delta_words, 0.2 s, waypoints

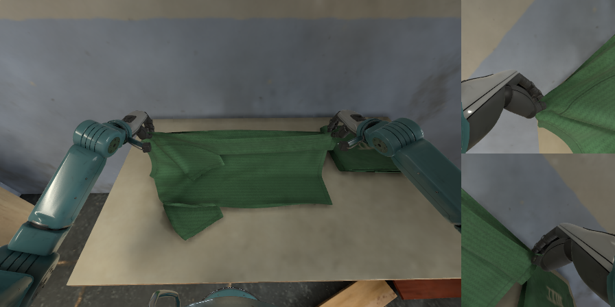R 348 422 466, 0 93 38, 0 -38 93, 0, tips 12 42 123, 22 56 125, 4 59 126. L -274 421 460, 0 93 38, 0 38 -93, 0, tips 16 -41 123, 20 -57 125, 5 -57 124. Base. Head 0 49. Camera 625, 0 75 66, 100 0 0

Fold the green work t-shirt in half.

R right 1 down 1 away 2 close 1t507531484i498478489m500486493 L down 2 away 2 tipaway 0 close 1t503470484i499521490m500511495 B500500500
